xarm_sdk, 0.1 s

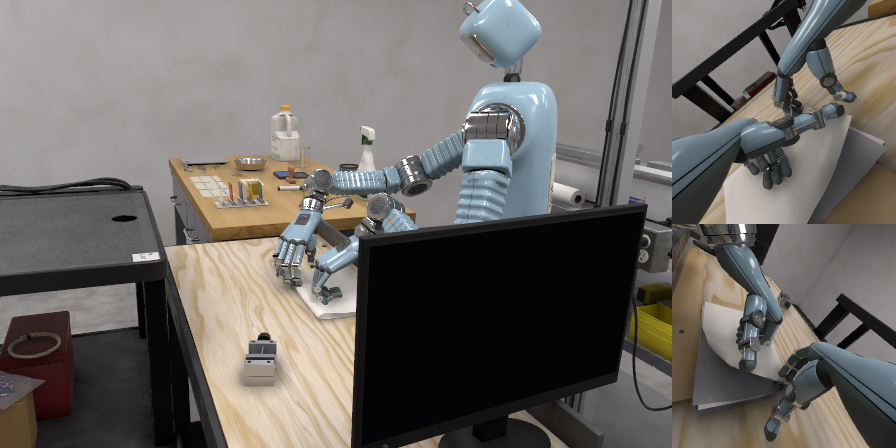R 471 143 26, -7 -14 -99, 0 99 -14, 81, tips 16 40 127, 25 137 128, 6 138 128, -11 138 122, -28 141 106. L 363 203 8, -15 -19 -97, -81 -54 24, 4, tips 118 -57 67, 22 -78 114, 5 -78 112, -11 -77 110, -34 -114 107. Camera -169 1415 562, 39 -88 -27, -91 -41 3
right.set_servo_cartesian([471.0, 143.3, 26.4, -172.0, -4.1, 179.4])
right.set_gripper_position(641)
right.move_thumb(16.3, 39.7, 127.3)
right.move_index(24.7, 136.8, 128.0)
right.move_middle(6.4, 138.4, 127.9)
right.move_ring(-11.2, 138.2, 122.3)
right.move_little(-27.6, 141.2, 106.5)
left.set_servo_cartesian([363.0, 202.8, 8.2, 166.4, -4.1, -55.2])
left.set_gripper_position(32)
left.move_thumb(118.1, -57.3, 66.6)
left.move_index(21.7, -78.2, 113.7)
left.move_middle(4.7, -77.5, 112.1)
left.move_ring(-11.3, -77.5, 109.7)
left.move_little(-34.2, -113.6, 106.5)

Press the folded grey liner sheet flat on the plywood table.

right.set_servo_cartesian([469.2, 138.9, 37.7, -171.1, -3.9, 179.3])
right.set_gripper_position(636)
right.move_thumb(16.2, 40.0, 127.0)
right.move_index(24.1, 134.9, 128.2)
right.move_middle(6.4, 137.4, 127.8)
right.move_ring(-11.3, 138.8, 122.4)
right.move_little(-27.7, 142.1, 106.0)
left.set_servo_cartesian([361.8, 202.3, 4.3, 165.9, -4.1, -55.1])
left.set_gripper_position(33)
left.move_thumb(118.0, -57.6, 66.6)
left.move_index(21.8, -78.9, 113.5)
left.move_middle(4.8, -79.1, 113.7)
left.move_ring(-11.3, -77.8, 109.4)
left.move_little(-34.3, -112.9, 106.2)
